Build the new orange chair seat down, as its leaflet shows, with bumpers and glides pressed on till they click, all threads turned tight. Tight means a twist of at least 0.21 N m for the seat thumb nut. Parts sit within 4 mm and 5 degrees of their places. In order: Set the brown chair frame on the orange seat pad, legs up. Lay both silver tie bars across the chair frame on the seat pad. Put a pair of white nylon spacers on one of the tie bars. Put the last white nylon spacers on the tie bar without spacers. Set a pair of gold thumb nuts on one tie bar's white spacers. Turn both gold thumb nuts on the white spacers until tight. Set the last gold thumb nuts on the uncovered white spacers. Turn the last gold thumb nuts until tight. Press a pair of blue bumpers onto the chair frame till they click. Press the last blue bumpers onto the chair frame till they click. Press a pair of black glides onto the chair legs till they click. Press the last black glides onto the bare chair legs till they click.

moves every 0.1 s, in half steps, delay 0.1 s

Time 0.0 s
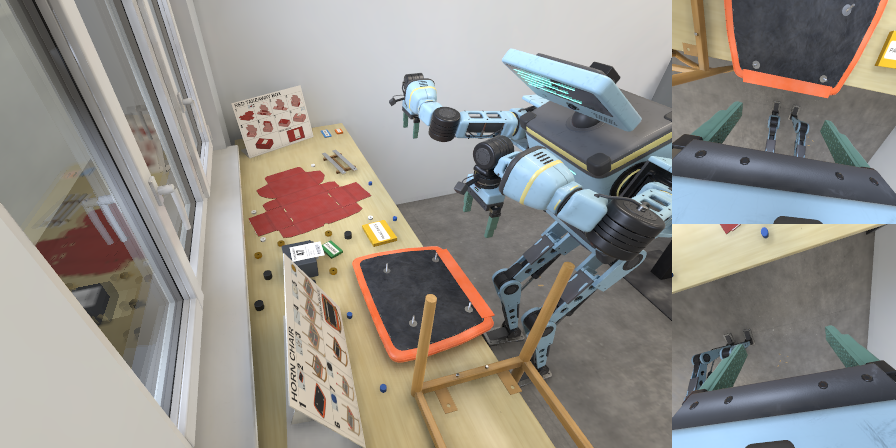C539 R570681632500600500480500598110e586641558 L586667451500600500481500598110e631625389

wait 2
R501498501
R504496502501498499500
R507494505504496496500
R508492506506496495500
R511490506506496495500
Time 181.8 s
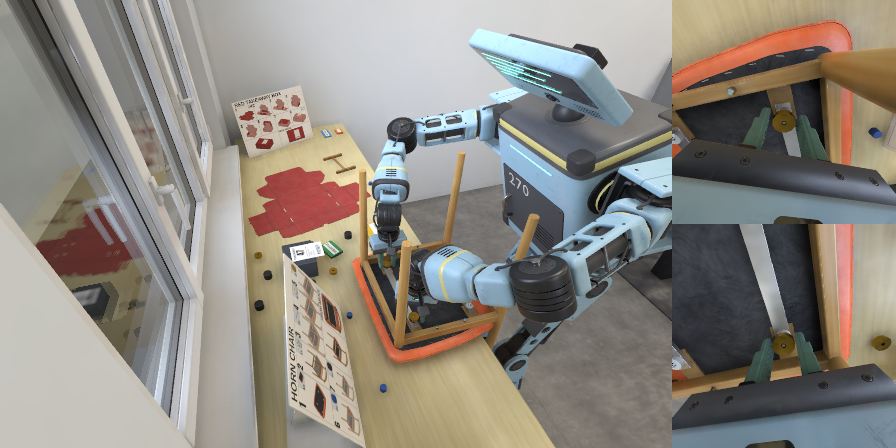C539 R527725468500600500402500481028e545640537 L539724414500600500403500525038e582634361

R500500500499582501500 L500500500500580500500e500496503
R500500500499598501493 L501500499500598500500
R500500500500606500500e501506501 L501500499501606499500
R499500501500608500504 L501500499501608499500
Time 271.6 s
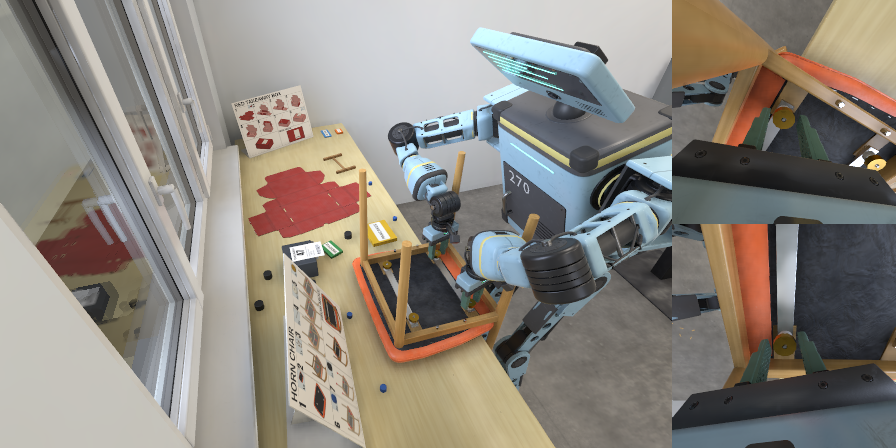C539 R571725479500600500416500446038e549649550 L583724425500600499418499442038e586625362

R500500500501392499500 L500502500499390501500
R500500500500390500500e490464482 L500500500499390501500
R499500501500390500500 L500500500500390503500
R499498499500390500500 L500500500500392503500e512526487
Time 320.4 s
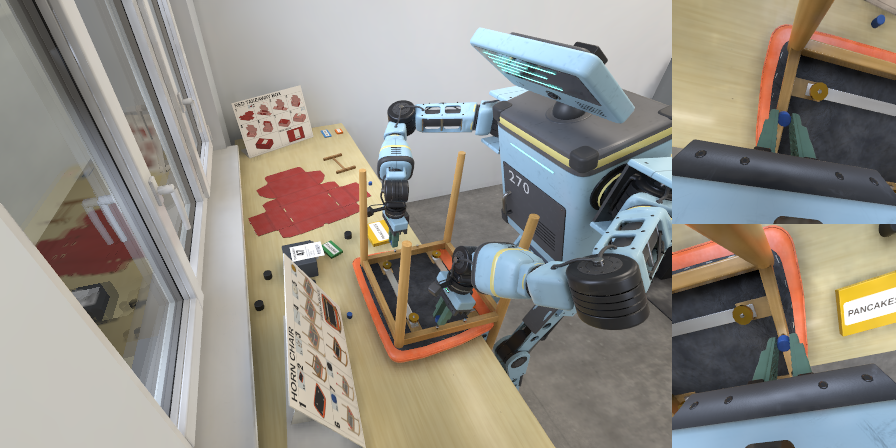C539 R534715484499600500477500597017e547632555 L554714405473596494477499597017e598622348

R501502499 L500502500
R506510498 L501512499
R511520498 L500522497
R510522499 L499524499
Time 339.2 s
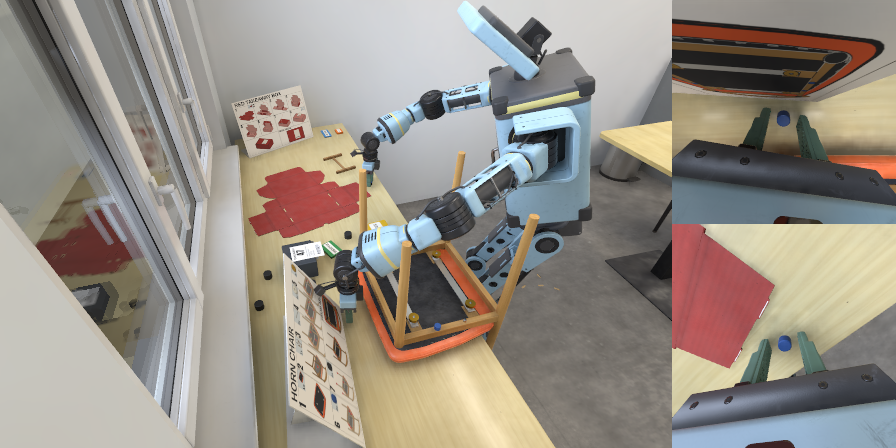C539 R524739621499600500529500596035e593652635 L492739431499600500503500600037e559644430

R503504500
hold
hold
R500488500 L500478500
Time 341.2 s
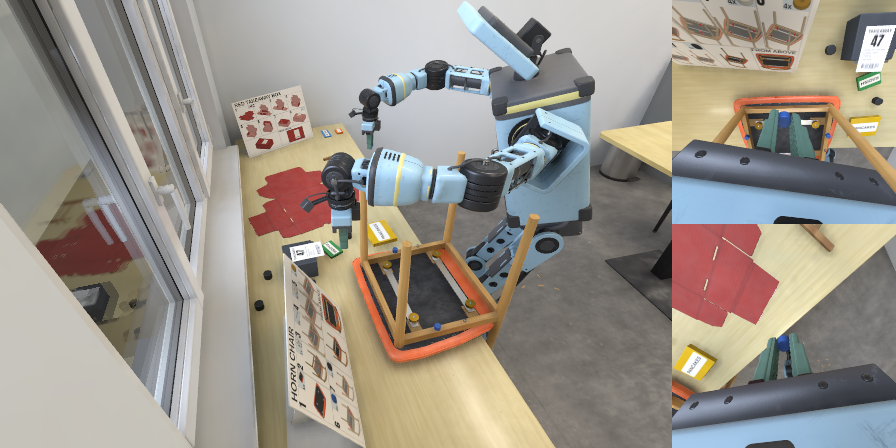C539 R524689621500600500529500596016e596625647 L492660431500600500503500600017e568614418

R515428492 L511398522500502500500e498456513
R522432491 L523408538500504500500e504464510
R528434489 L533422556500504500500e507470505
R533436486 L545442572500506500500e507476499
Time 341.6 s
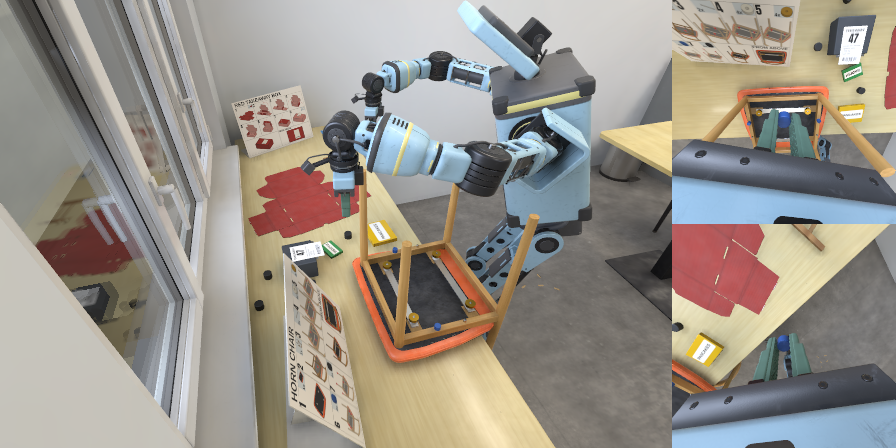C539 R528674619500600500529500596016e599617649 L496639438499600500505500600017e568606421

R539442484 L552462583500508497500e510488496
R542442481 L555476590501508499500e506490498
R547448480 L557490591501508499500e504492499
R549450480 L558494593501508499500e500494503
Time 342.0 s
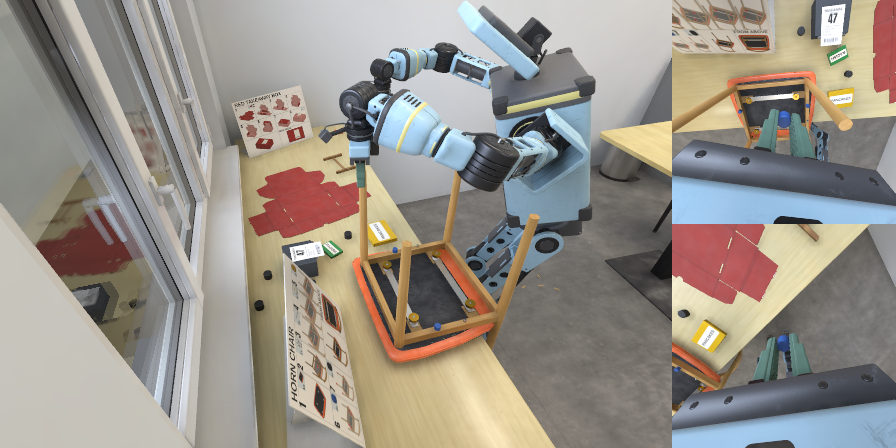C539 R537661616500600500529500596016e604610653 L507631456500600499510501599017e570602420

R551450479 L558494593501508499500e495490510
R551452479 L558498593501508499500e493486514
R552450478 L557496594501508499500e493478519
R551448479 L557494594501506499500e485478529
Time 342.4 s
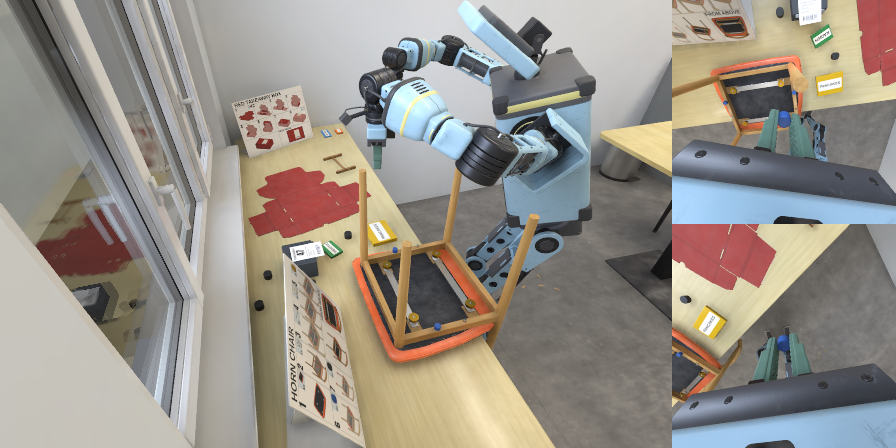C539 R548650611500600500529500596016e610604657 L520630476500600499516501599017e570600422

R551452479499498499500 L559494594501506499500e484478533
R551450479 L559494594501508499500e483472539
R551452479 L558494593503508500500
R551452479 L558494593501508499500
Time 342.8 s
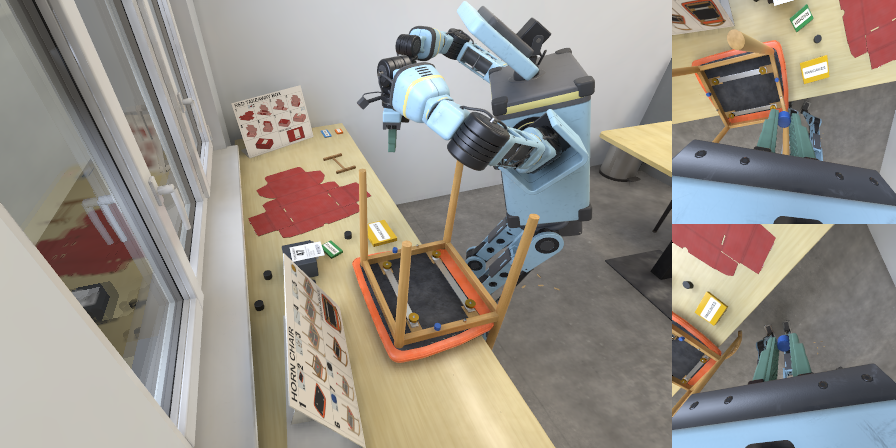C539 R560639607500600500528500596016e615599659 L533628496500600499522501598017e567594429

R548456479 L557496591501508499500
R541458483 L554496588500508500500e484468560
R533466486 L549496580500508500500e490468555
R525476489 L539496562
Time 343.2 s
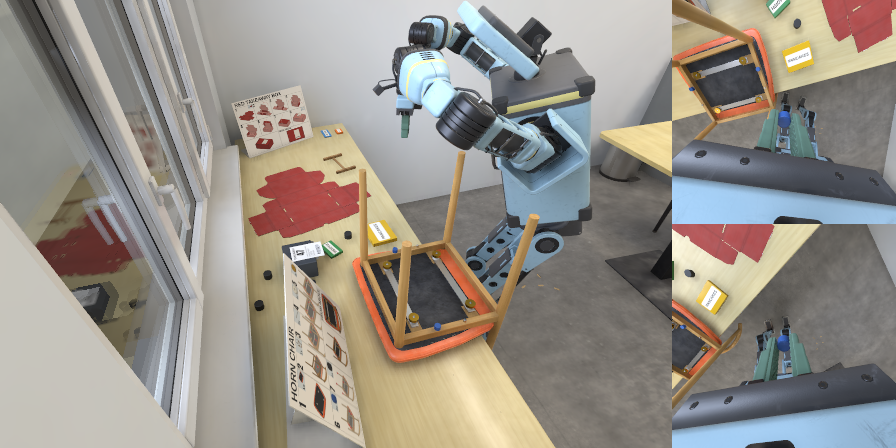C539 R569629603500600500528500596016e619594659 L545627516500600499527501596017e562587441

R517486493 L526496541501502499500
R507492496 L512498519501502499500
hold
hold
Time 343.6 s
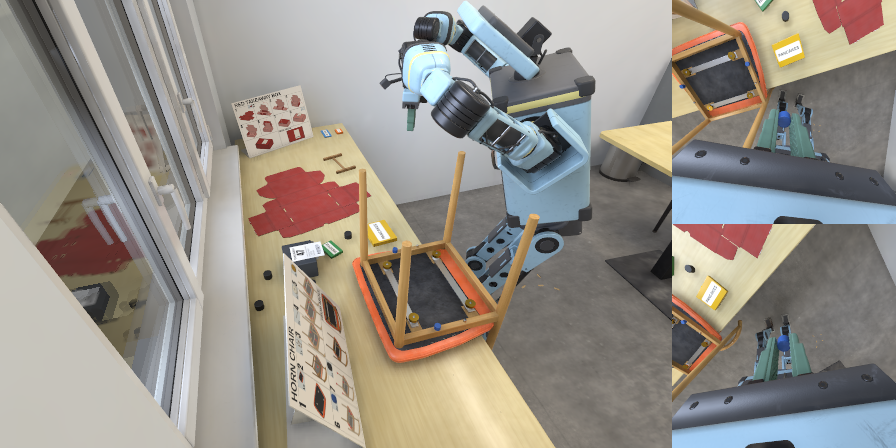C539 R573626602500600500528500596016e620592659 L550627523500600499529501596017e561584448

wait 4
L499500499
hold
hold
hold
B500501501
B500504505
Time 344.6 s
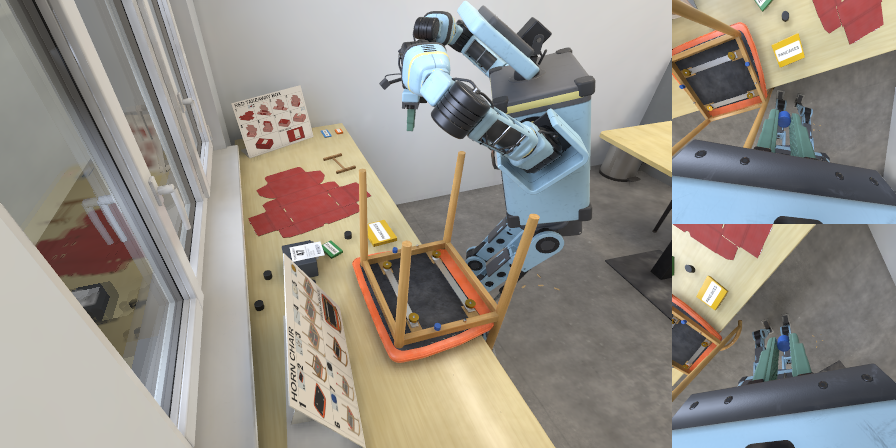C539 R573626602500600500528500596016e620592659 L549627523500600499529501596017e561584448

B500509510
B500514515
B500518519
B500522524
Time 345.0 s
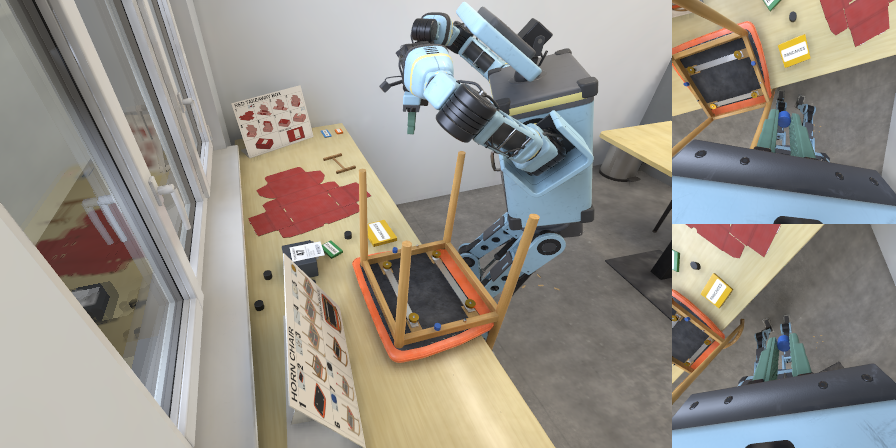C539 R569626595500600500525500597016e616592655 L549627515500600499526501597017e562584442

B499525528
B499528531
B499531534
B499534537
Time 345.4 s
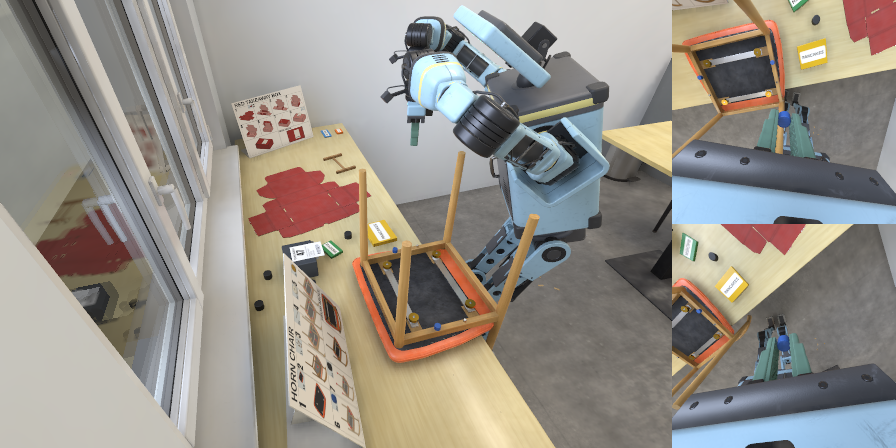C539 R561626576501600500516500599016e603592641 L548627495500600499517501598017e567584425

R500500497 B499536539
B499537541
B499537541
B499537541
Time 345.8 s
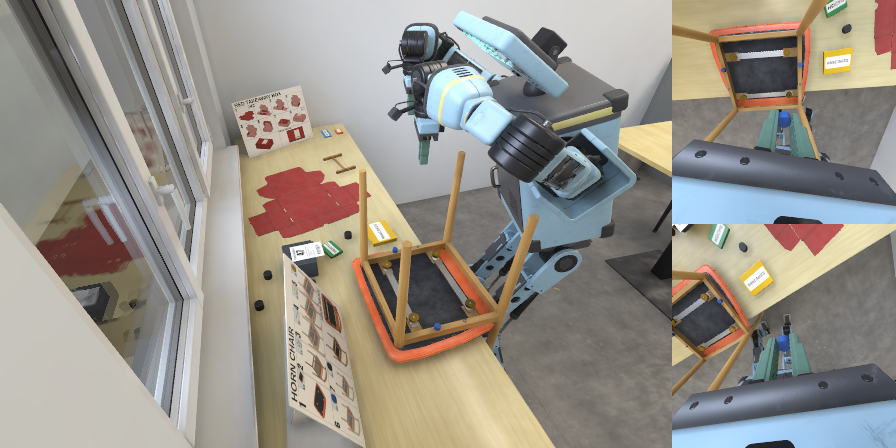C539 R553626549501600500504500600016e587592619 L549627467501600500505500600017e577584400

B499537541
B499536540
B499534538
B499532535
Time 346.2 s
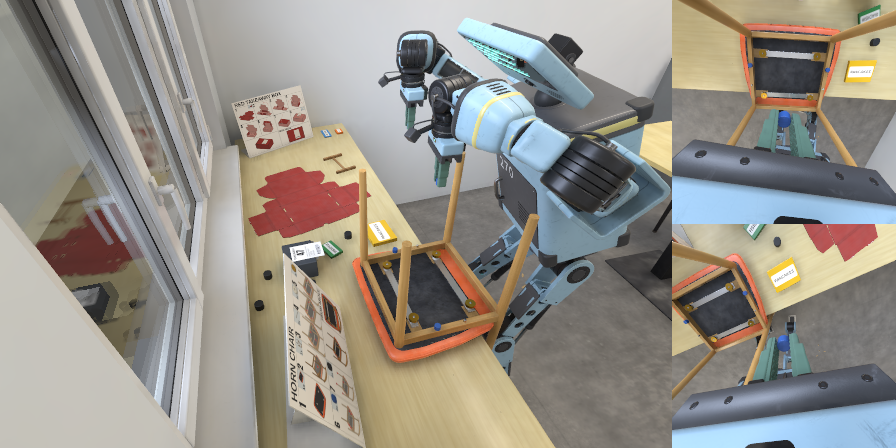C539 R548626520501600500492500600016e573592594 L555627439501600500493500600017e591584376

B499529533
B500526529
B500523525
B500519521
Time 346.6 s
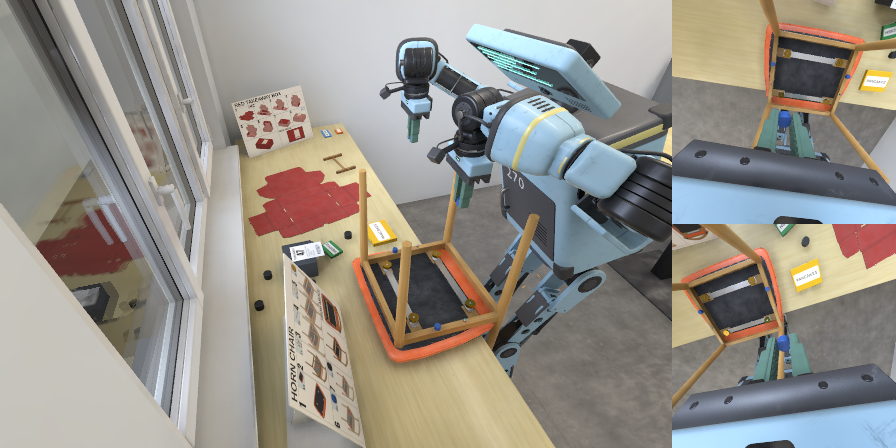C539 R547626498500600500483500598016e564592573 L561627418500600500483500599017e604584358

B500515517
L500500503 B500511512
B500506507
hold
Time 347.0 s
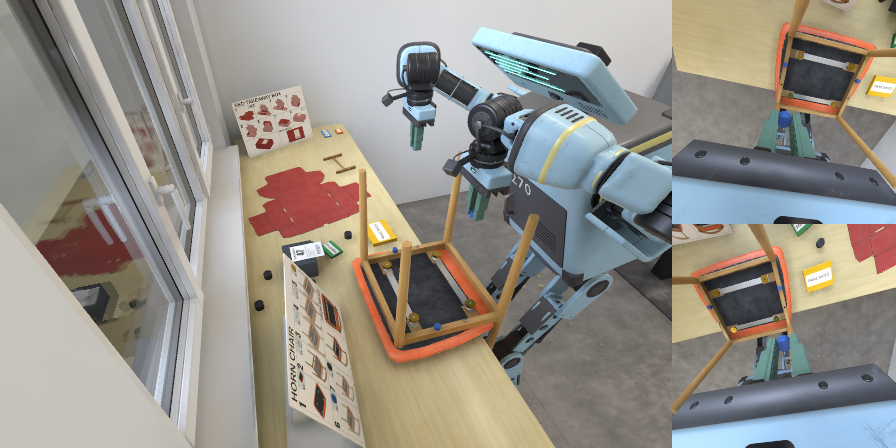C539 R547626487500600500478500598016e560592562 L565627407501600500479500598017e611584348

hold
R503524503500504500500 L503522503500496500500
R506550500500506500500 L506550500500492500500
R507576499500510500500 L508576501500490500500
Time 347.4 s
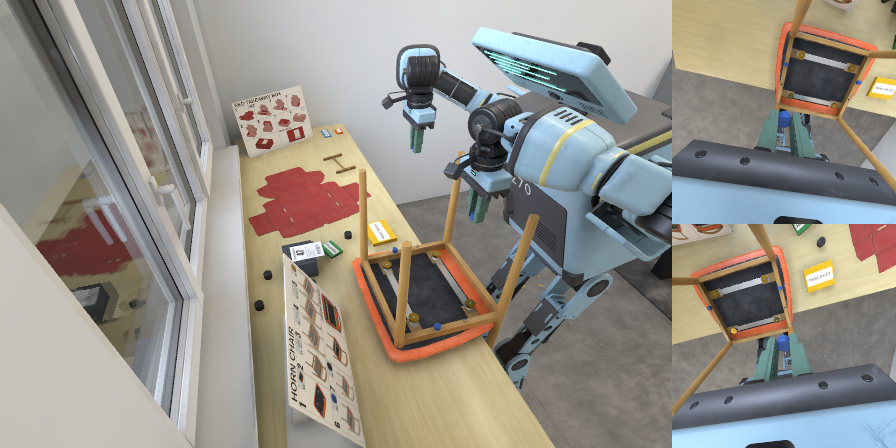C539 R547630488500600500480500598016e560592562 L565630408501600499477501597017e612585348

R508594501500512500500 L511592501501488501500e497528484
R510604505500512500500 L513602502501486501500
R511604504500514500500e491540511 L514604504500486500500
R511606504500514500500e491540508 L513606502500486500500
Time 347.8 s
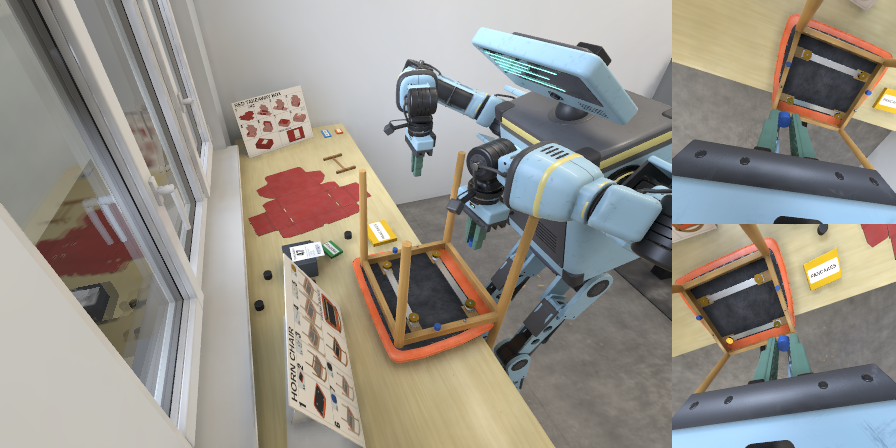C539 R549651488500600500488500599016e558601564 L568651408500600500467500595017e610591344

R511606504499514501500e492542509 L513604502501484501500
R511606504499514501500e491544505 L513604502501484501500
R511606504500514500500 L513604502500486500500
R510606502500514500500 L513604502500486500500
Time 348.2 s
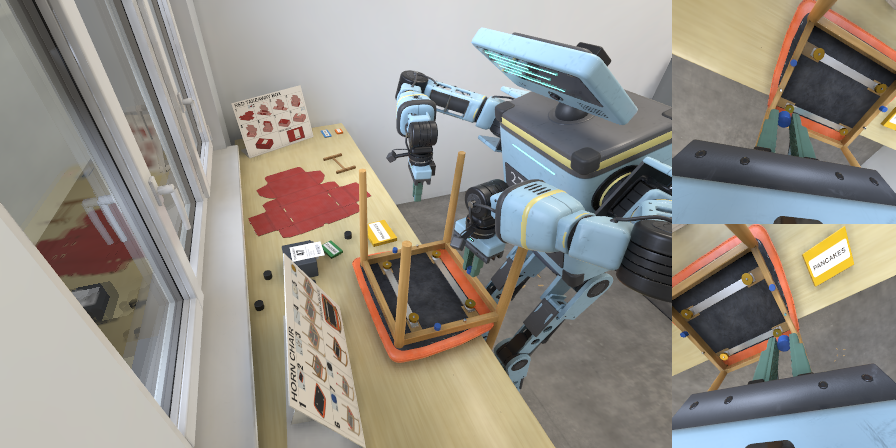C539 R552674489500600500499500600016e556610566 L570674408500600500457500590017e607600343

R510606502499514501500 L513604502501486501500e477546504
R510602502499512501500 L510602502500486503500e475542508
R508596503500510500500 L510596502499488501500
R504590502501506501500 L507588502500492500500
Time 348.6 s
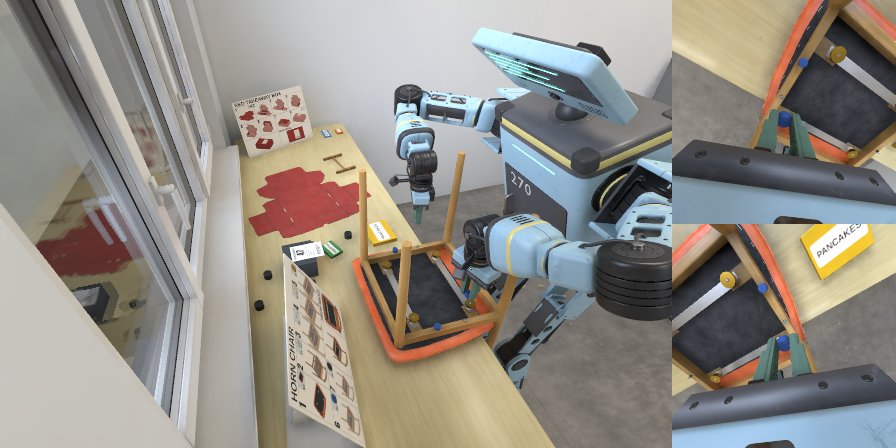C539 R554697489500600500509500600016e553622565 L573697409500600500447500585017e601610344

R503582500501504501500e494540487 L504580499
R503562500e496528490 L501562499
R500542500e497520497 L503542500
R500522500 L501522501
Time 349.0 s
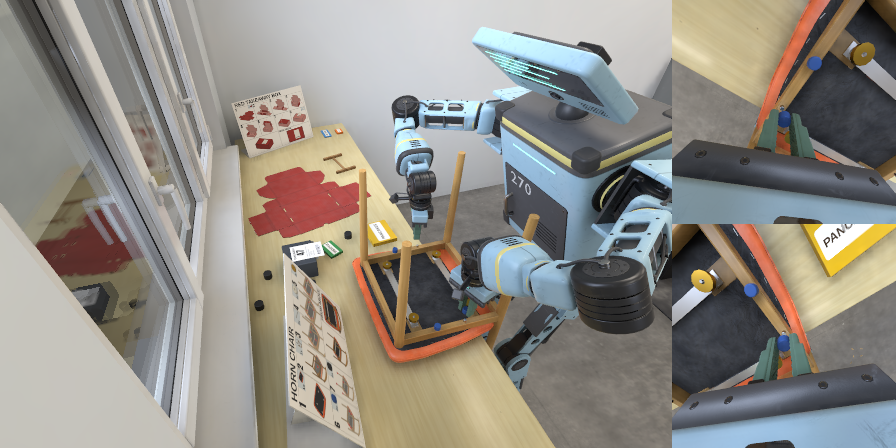C539 R554713489500600501512499599016e552630562 L573712409500600500445500584017e597620345

hold
hold
hold
R507510499 L504512499500498500500
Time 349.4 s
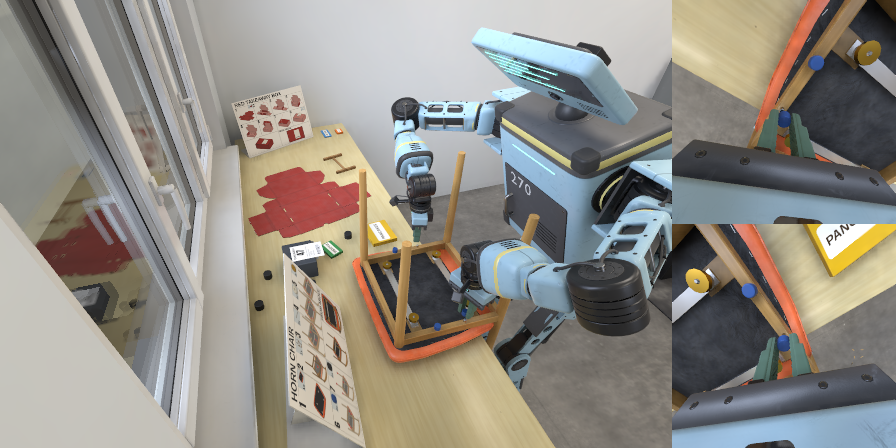C539 R554714489499600501511500599016e552632562 L573714409500600500445500584017e597622346

R511520498 L508522501
R509522498 L506522500
R503518497 L503518500
R500516500 L501516501
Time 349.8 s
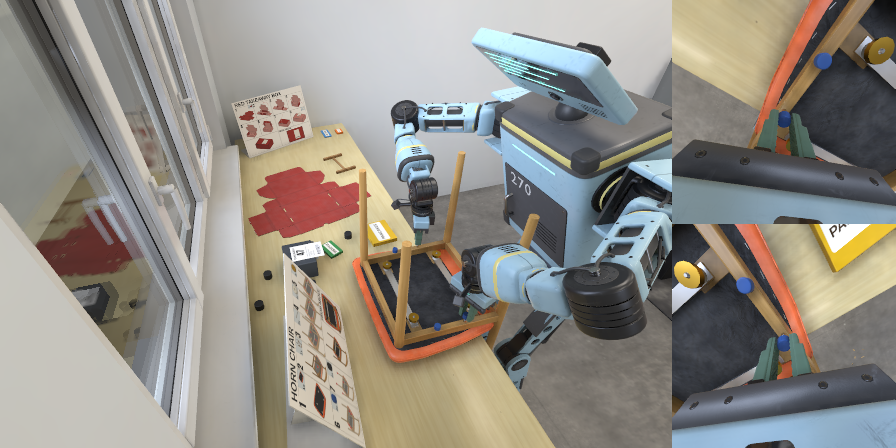C539 R556718489500600501511499599016e552634561 L575718409500600500445500583017e596624346

R500512500 L500512500
R500510500 L500510500
R500510500 L500510500
hold
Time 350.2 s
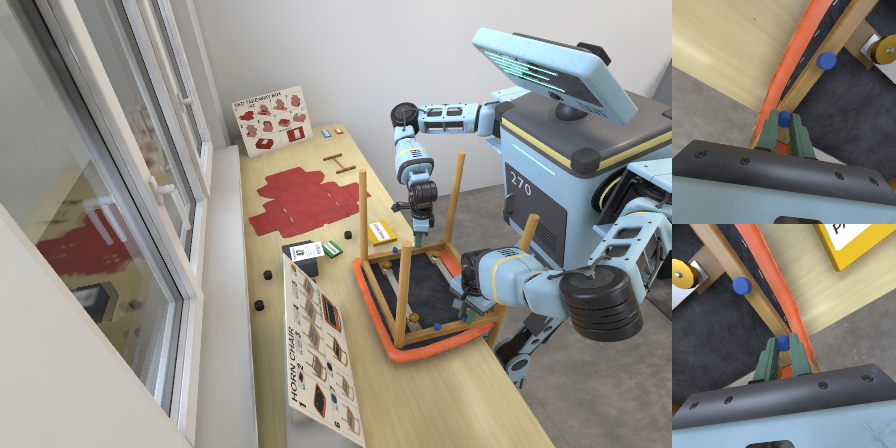C539 R556721489500600501512499599016e552636560 L575721409500600500445500583017e596626346

hold
hold
R500508500 L500508500
R500516500 L500516500
R499518499 L500518500
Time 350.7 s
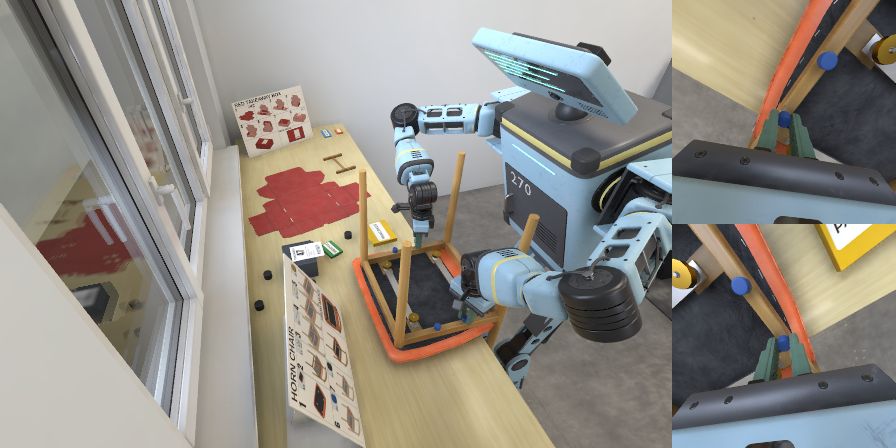C539 R556722489499600501511500599016e552637560 L575722409499600500445500583017e596627346

R499518499 L500518500
hold
hold
R500512500 L500512500
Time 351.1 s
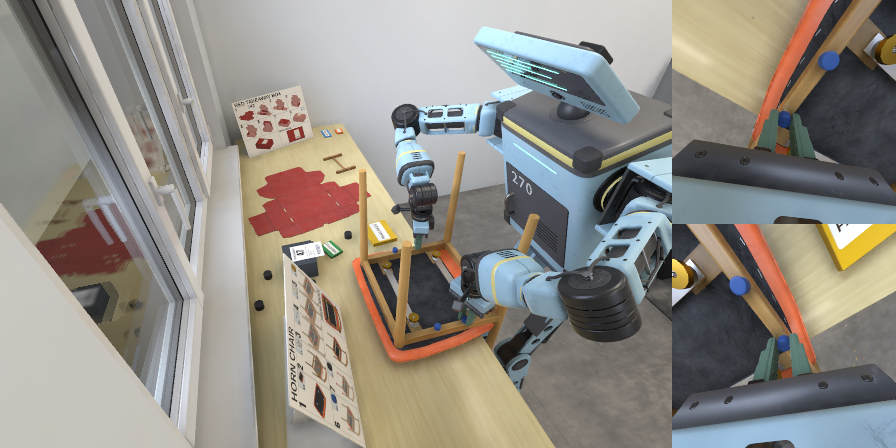C539 R556723489499600501511499599016e552637559 L575722409499600500445500583017e595628347

R499506499 L500504500
R499500499 L500498500
R499494499e500490500 L500494500
Re500488500
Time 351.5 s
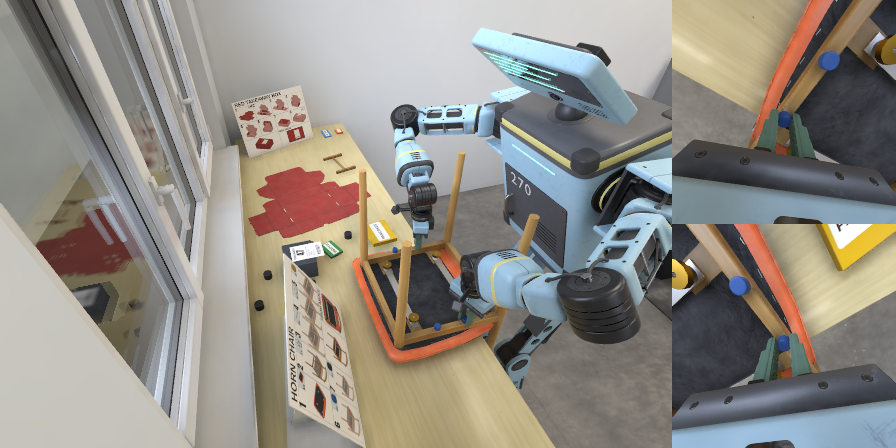C539 R556723489500600501511499599016e551638560 L575722409500600500445500583017e595628346

hold
hold
R499494499499500501515 L500492500500500500515
hold
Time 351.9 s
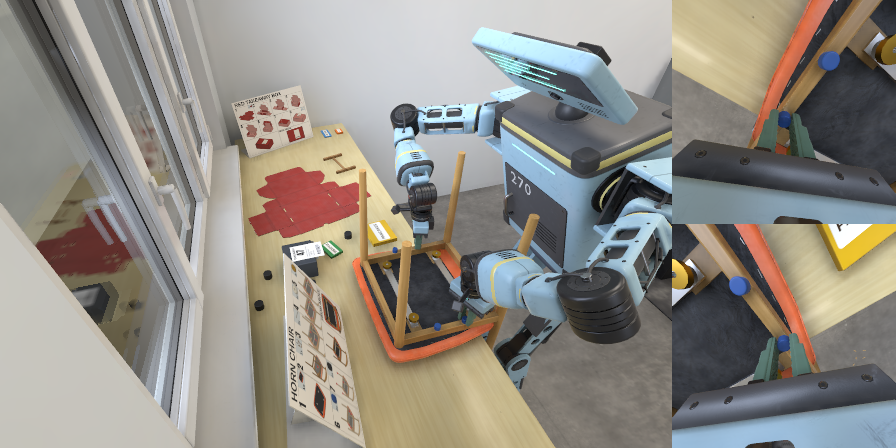C539 R556723489500600501512499599016e551637560 L575722409500600500445500583017e596628346

R500496500500500500500
R501502501
hold
hold
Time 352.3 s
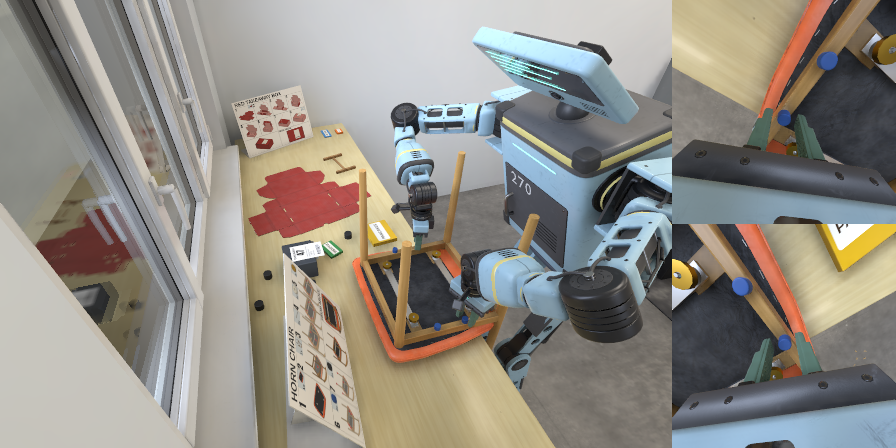C539 R556722489499600500512500599031e552636560 L575721409500600500445500583032e596627346

hold
hold
R500478500 L500480500
R500454500 L500456500
R500434500 L499432501
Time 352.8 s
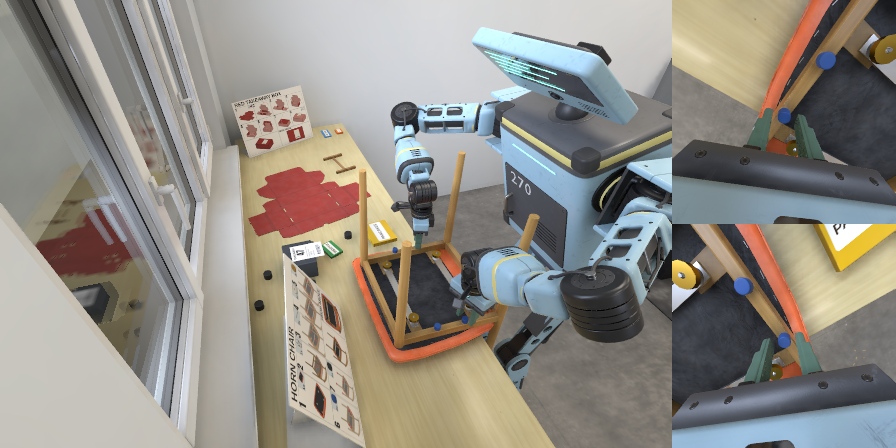C539 R556718489499600500512500599031e552635560 L575718409500600500445500583032e596627346

R500422500 L500422500500502500500
R493408498500494500500e504444510 L490410498500508500500
R485404498501486499500e504440510 L480404496499514499500
R475402498500480497500e507446507 L472402493499520499500
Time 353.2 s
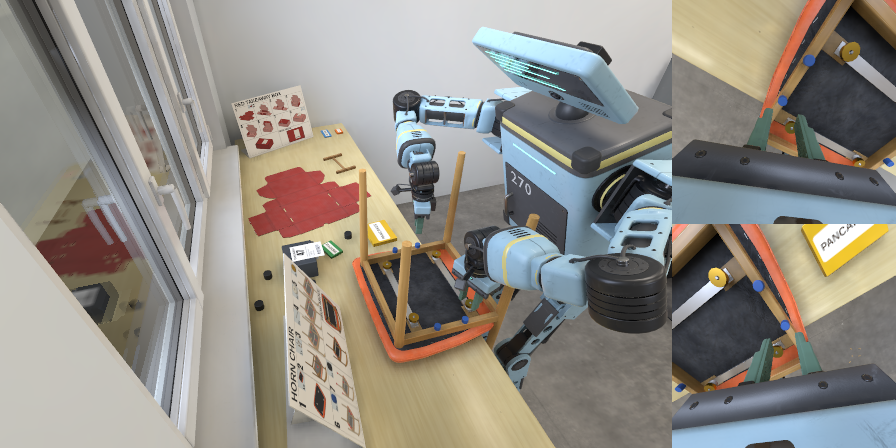C539 R555700488499600500508500600031e552626563 L573700409499600500448500586032e600617343

R469402498499478499500e509448508 L468404494500524500500
R473400497500478500500 L468402494500524500500
R479400497500480500500 L476400494499522499500
R486400499501484499500 L485400495499516499500e517454504
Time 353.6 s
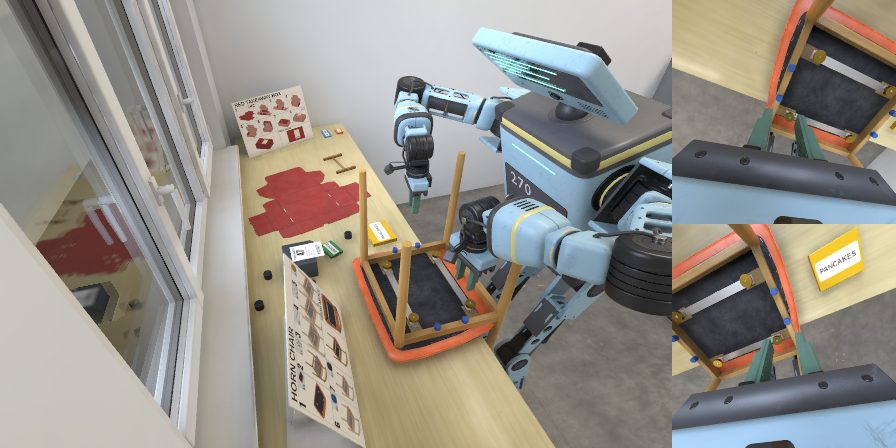C539 R549678488500600500492500600031e554614565 L567678408499600500464500593032e604606343

R492398499501490499500 L490398498500510500500e520452504
R499398499500492500500 L496398501500508500500e518456505
R499398499500494500500e507470499 L499398501500508500500e518460505
R500398500500494500500e512458495 L500398500500506500500e516460510
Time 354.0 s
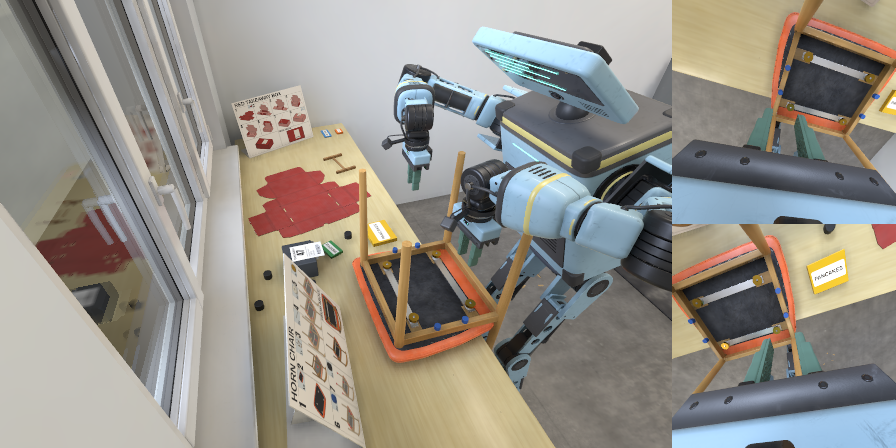C539 R547655488500600500484500599031e557604565 L565656407499600500472500596032e608596343

R500404500501494499500e515452492 L500402500500506497500e514466509
R499400499500496500500e515450490 L497400500500506500500e513460515
R500418500500496500500 L500418500499504499500
R500436500500496500500 L500436500499504499500
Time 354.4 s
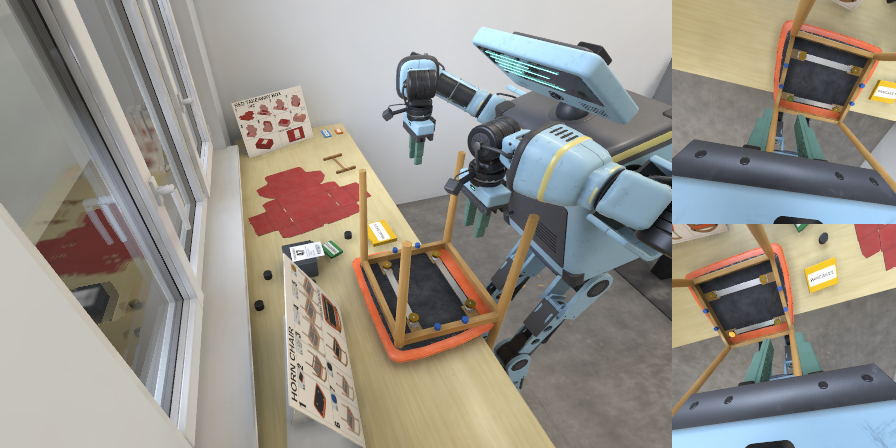C539 R547634488500600500480500598031e560595563 L565634407500600500476500597032e611588345

R500458500 L500458500
R499480501 L499480499
hold
R500500500
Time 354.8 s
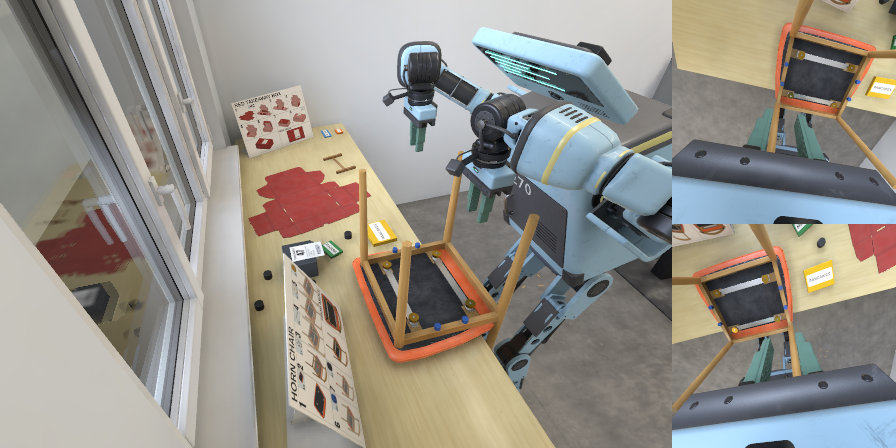C539 R547626488500600500479500598031e561591562 L565626407500600500478500597032e612584347

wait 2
B499497495
B498492485
B497486474
B496479464
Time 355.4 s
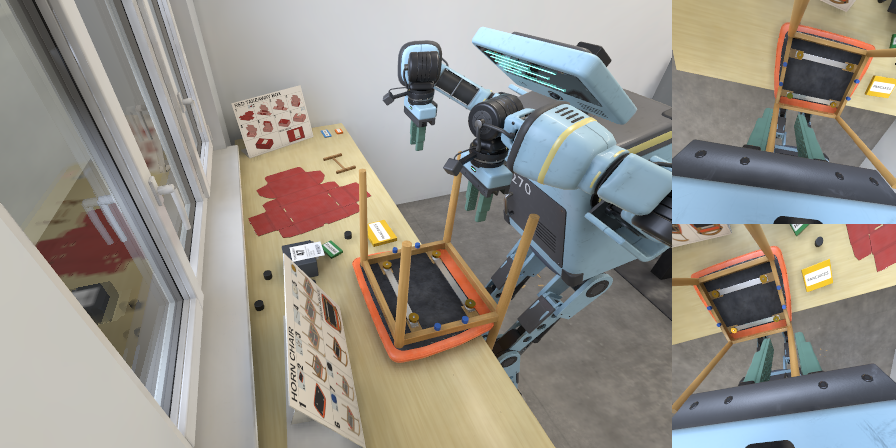C539 R548626490500600500481500598031e563591565 L564627410500600500480500598032e610585350

B495474456
B494471449
B493468444
B492466440
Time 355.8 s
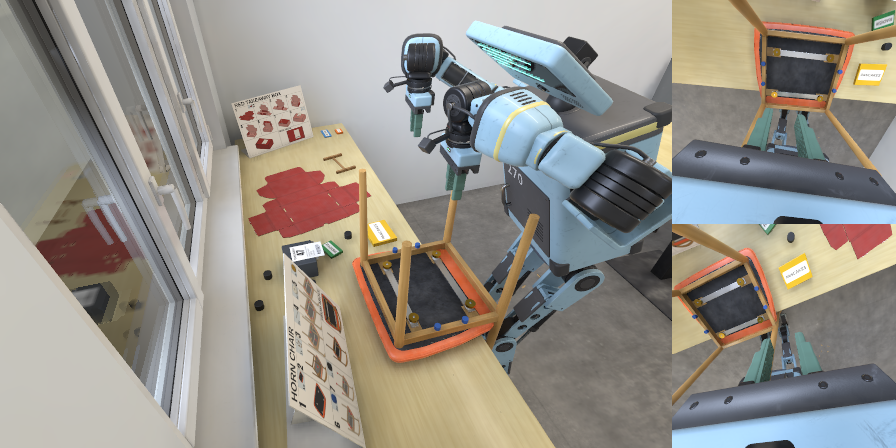C539 R552626515500600500494500600031e576591586 L557626433500600500492500600032e595584367

B492465439
B492466439
B492467442
B493470446
